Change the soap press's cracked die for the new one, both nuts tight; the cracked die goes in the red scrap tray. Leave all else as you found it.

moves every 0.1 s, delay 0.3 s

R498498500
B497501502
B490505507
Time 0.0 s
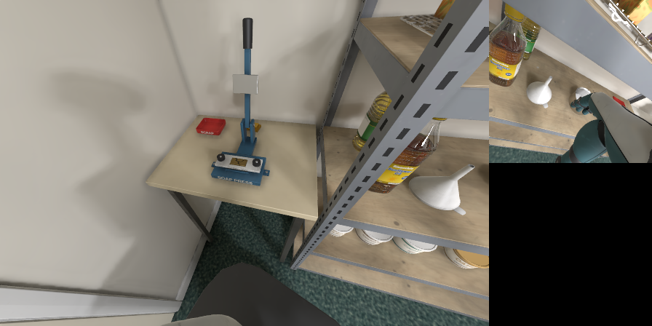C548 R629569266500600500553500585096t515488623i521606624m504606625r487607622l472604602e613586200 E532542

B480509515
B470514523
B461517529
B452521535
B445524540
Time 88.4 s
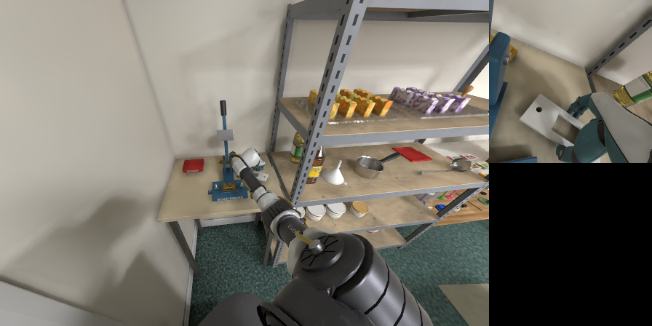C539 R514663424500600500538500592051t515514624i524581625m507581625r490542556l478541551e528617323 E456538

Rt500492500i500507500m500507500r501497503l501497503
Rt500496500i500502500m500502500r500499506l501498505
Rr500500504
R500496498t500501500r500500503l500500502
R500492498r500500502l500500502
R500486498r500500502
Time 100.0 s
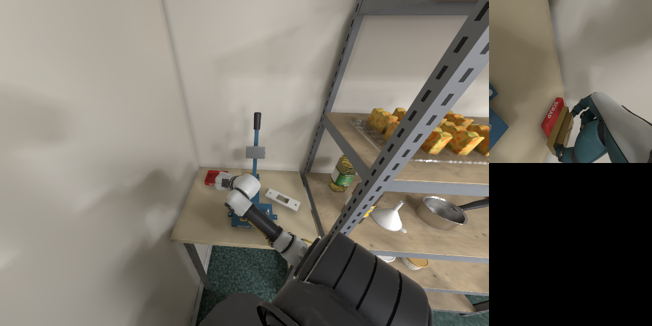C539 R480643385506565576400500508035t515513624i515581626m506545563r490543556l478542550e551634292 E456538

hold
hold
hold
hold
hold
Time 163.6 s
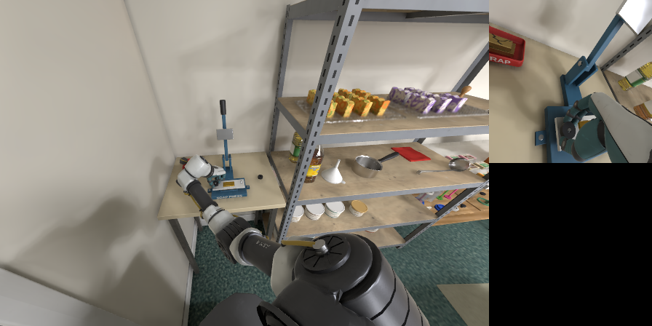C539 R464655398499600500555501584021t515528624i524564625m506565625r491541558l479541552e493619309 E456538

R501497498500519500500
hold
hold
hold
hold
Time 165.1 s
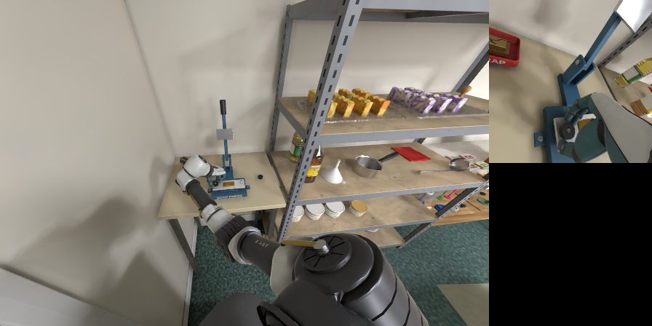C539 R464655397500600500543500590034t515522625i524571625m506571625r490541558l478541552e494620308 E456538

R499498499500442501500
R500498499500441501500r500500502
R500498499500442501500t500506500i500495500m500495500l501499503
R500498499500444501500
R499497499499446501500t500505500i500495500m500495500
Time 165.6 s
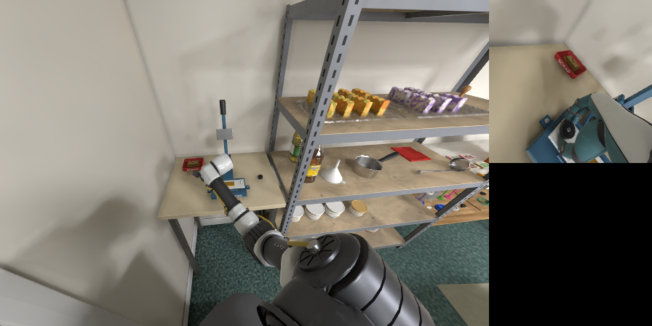C539 R464655397501600500447501585035t515521625i524572625m506572625r490541565l478540557e514627309 E456538

R499497499499452501500t500505500i500495500m500495500
R500496498499462501500t500500499i500495500m500501500
R500497498500485501500t499502499i500499500m500499500
R500497498500511500500t500510497i499496498m500496498r500500499l500500499
R500498498500533500500t501520495i499492498m500491497r500500497l500500497
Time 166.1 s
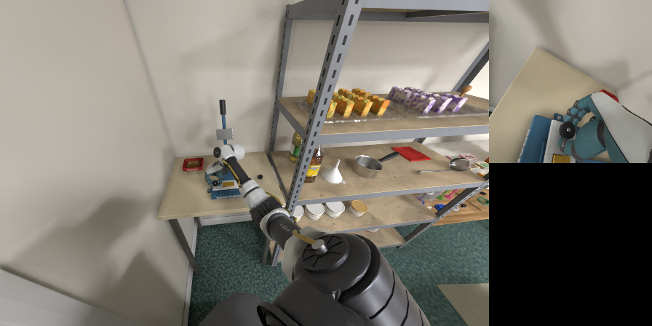C539 R464655397500600500401500511024t516526625i524565626m506565625r490540566l479539560e519616323 E456538

R500498498500546500500t502526491i498489496m499488495l501500497
R500498499500552500500t502524492r500500497l501501497
R499498499500554500500i498488496r500500497l501501497
R499498500500556500500r500500497
R500498500500558500500t503523492r500500497l500500498
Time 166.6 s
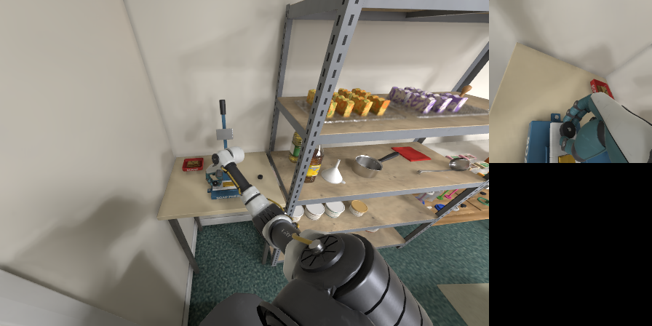C539 R464655397500600500411500546021t515529624i524564625m506565625r490540563l479539557e521620319 E456538

R500498499500559499500
R500497499500558499500i498489497r500501497l500500498
R500498499500558499500
R501498499500558499500
R501497499500556499500t505524492m500488495r499501499l500501499
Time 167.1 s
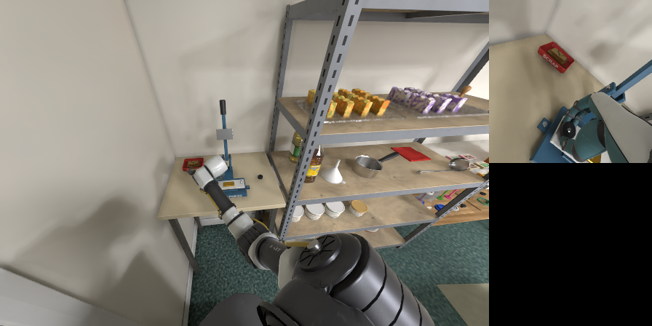C539 R464655397499600499489501599020t515529624i524563625m506565625r490540559l479540553e509628307 E456538

R501497499500551499500
R502497498500546499500
R502497498500539499500t510524492m499486494r500501499l500501499
R502497497500533499500
R502497497500520500500t513523492r500501499
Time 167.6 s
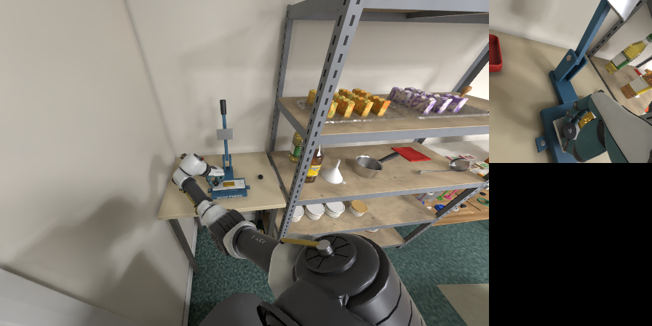C539 R464655398499600500572501569020t510529624i524562625m506566625r490542557l478541551e490615310 E456538

hold
Rt514523492
hold
Rt515524492i497491496
Rt508512497i498495498m500493497
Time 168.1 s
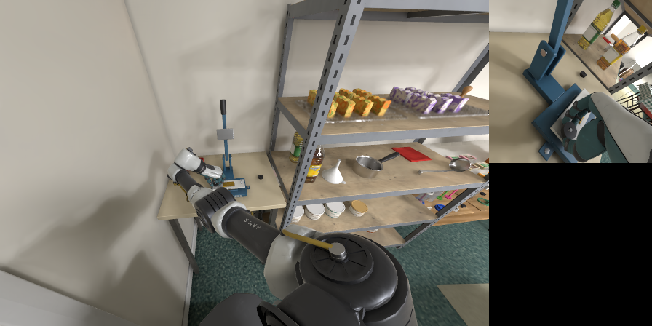C539 R464655397500600500592500538019t510530623i525561625m506566625r490543556l478542551e482599317 E456538

Rt499500500i500499500m500499500
Rt498498500i500502500m500502500
Rt499496500i500504500m500504500
Rt501491500i500512500m500510500r500499502l500499501
Rt503489500i500514500m500508500r500497503l501498505
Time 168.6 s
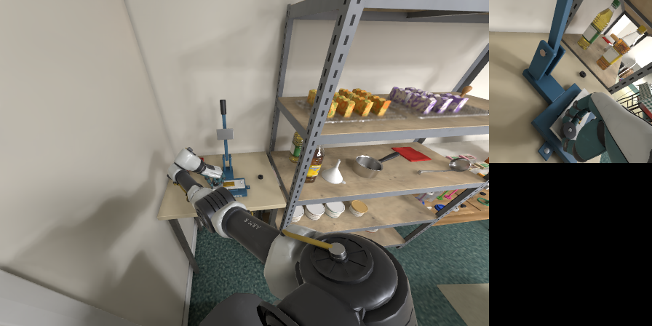C539 R464655397500600500593500538022t510528624i526563625m506567625r490543556l478542551e482599318 E456538

Rt504493500i498509500r500498506l500499504
Ri498502500r500499504l501498504
Rt502500500l501499504
Rr500500502l501499504
R501496498r500500502l500500503
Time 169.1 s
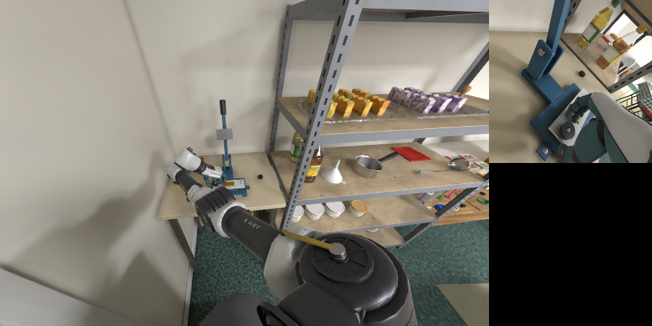C539 R464655398500600500593500537045t513517624i524577625m506576625r490540561l478540555e482599318 E456538

R501492498r500500502
R504486500500497500500r500500502
R509480502500492500500r500500502
R520479506500485500500r500500502
R532483511500478500500
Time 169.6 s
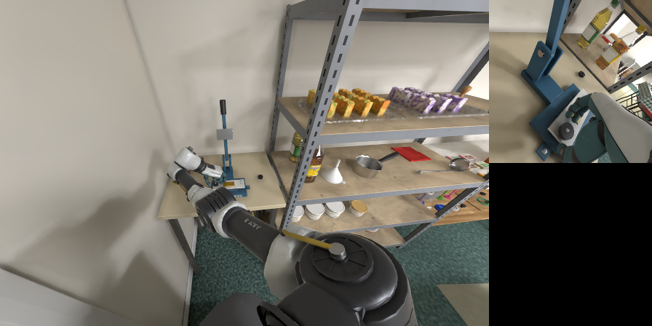C539 R464653397500600500593500538044t514517624i524576625m506576625r490540564l478539559e482600318 E456538

R544489515500473500500
R553494519500470500500
R558498521501469500500
R560502522501470500500
R559506522500470500500
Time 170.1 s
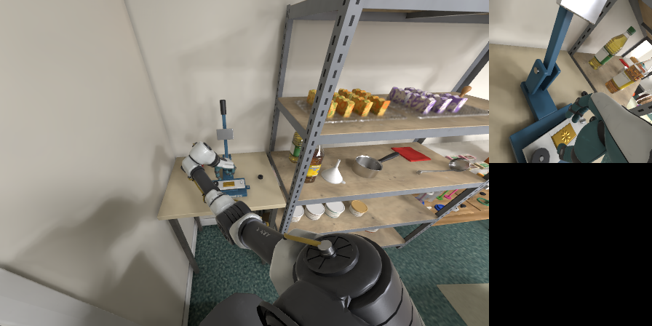C539 R479646403500600500575501566044t514517624i524576625m506576625r490540566l478539559e495613317 E456538

R559509522500470500500
R556512521500470500500
R552515519501469500500
R542514515501472500500
R529510509501480501500
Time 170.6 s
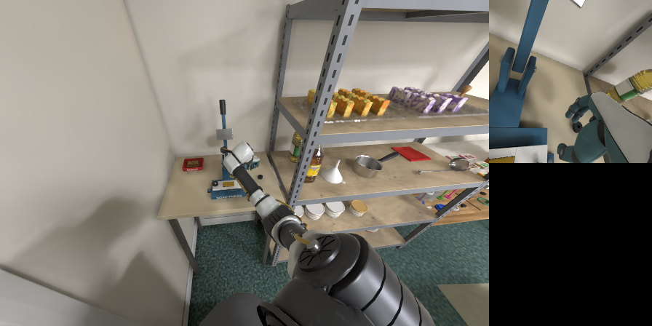C539 R508650415500600499532500595044t514517624i524576625m506576625r490540566l478539559e529621319 E456538

R516505505500488501500
R506502501
R501500500500498500500
hold
R500498499
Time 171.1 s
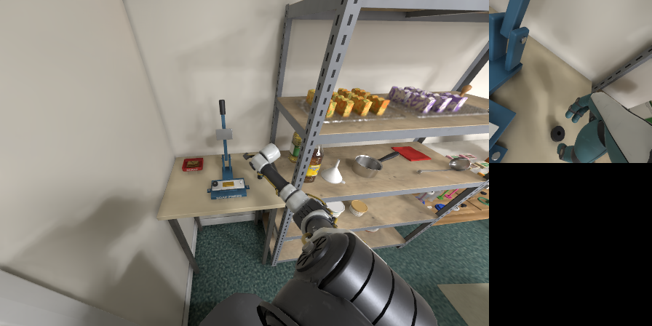C539 R524656421500600500495500600044t514517624i524576625m506576625r490540566l478539559e552615320 E456538

Rt501501500
R500500498
R499503498t500502500i500498500m501498500
R499508498t500504500r500500499
R498511499t500502500i500498500m500498500r499500500
R499513499t500503500i500498500m500498500r500500499
R499514498i500497500m500497500r500500501
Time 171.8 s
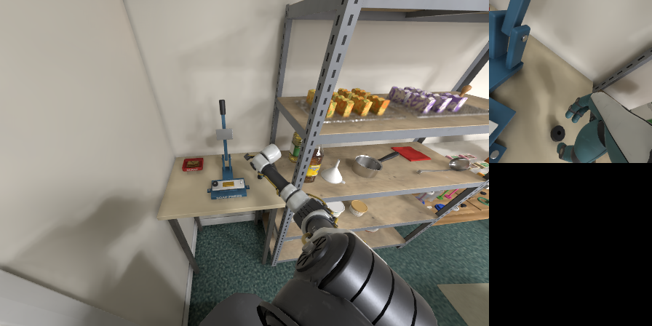C539 R524657421500600500495500600043t515518624i524576625m506576625r490540566l478539559e553615320 E456538

R500510498501500499500t500504500i500495500m500495500
R500506498i500495500m500495500
R499502499t500503500i500495500m500495500
Rt500503500i500495500m500495500
Rt500503500i500495500m500495500
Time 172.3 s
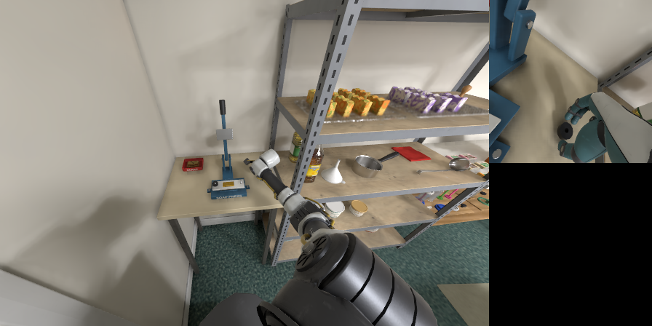C539 R524664421500600500495500600034t515522624i524571625m506571625r490540566l478539559e550617319 E456538

Rt500504500i500495500m500495500
Rt500499500i500499500m500498500
Rt500505499i500498499m500498499r500500499
Rt501511497i499496498m500496498r500500497l501501498
R500496498t501516496i499494498m500495497
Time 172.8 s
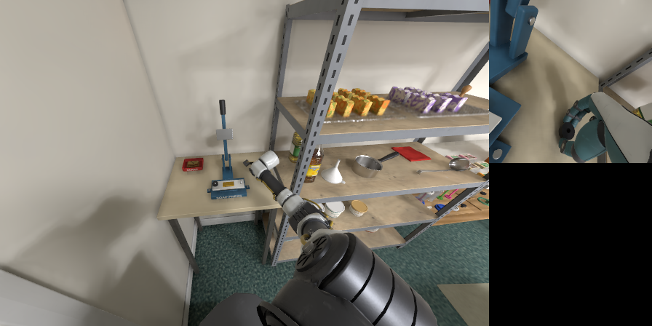C539 R523665421501600500495500600024t515525624i524564626m506564626r490540567l478539559e549617319 E456538

R499492498500499500500r500500497l501500497
R495486495500495500500i499493498m499494498r500500497l501500498
R489478491500488500500r500500497l500500498
R482473486500480500500r500500497l500500498
R476470482500473500500
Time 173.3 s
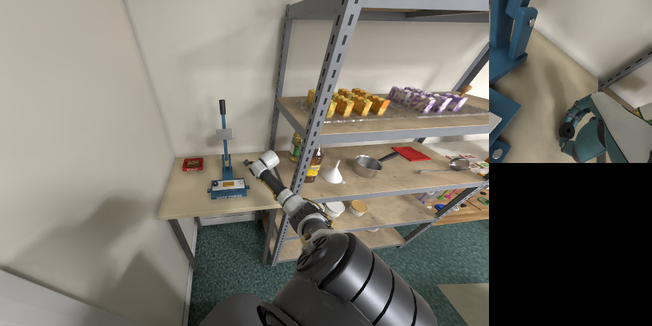C539 R523664421501600500494500600022t515527624i524564625m507563625r490540563l479540557e550617319 E456538

R474475480499468500500r500501497l500501498
R474480480499465500500
R476485482499464501500i499492498r500501498l500501498
R478488484500464501500
R480490486500464501500r500501498l500501498
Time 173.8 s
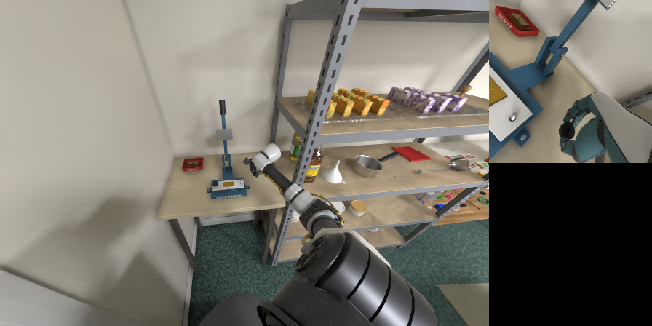C539 R514653414501600501459500591021t515527624i524564625m506563625r490540559l479540554e558613319 E456538

R482492487500464500500
R484494488499464500500
R485496489499464500500r499502499
R487497490500464500500
R489499491500464500500
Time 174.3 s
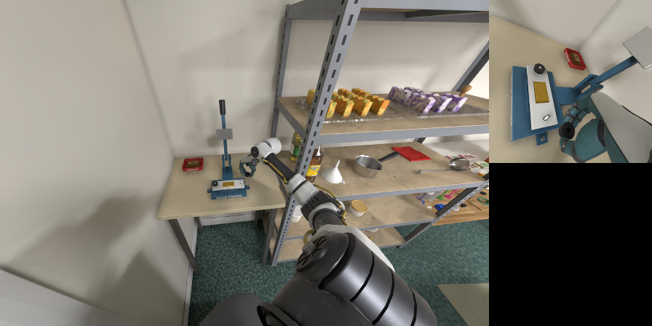C539 R504648407501600501414500551021t515527624i524564625m506563625r490542556l478541551e557608324 E456538

R491500492500465500500
R493501494500466500500
R494501494500470500500
R495500495500478500500
R498499496500487500500
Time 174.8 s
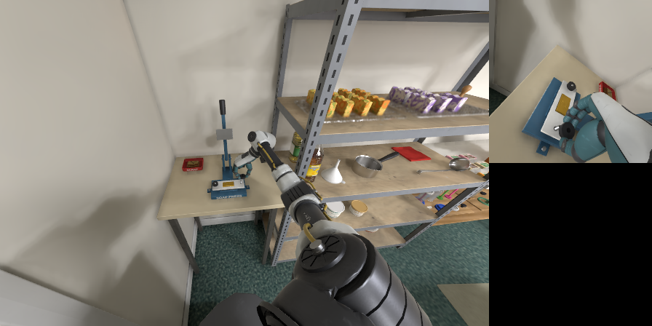C539 R498648403501600500400501492021t515527624i524564625m506563625r490543556l478542551e541605331 E456538

hold
hold
hold
hold
hold
